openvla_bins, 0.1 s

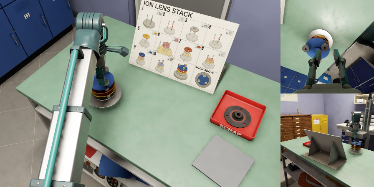R -141 -63 910, 3 62 78, 4 78 -62, 39. Camera 845, -3 -62 -78

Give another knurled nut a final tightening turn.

126 128 122 128 119 117 209
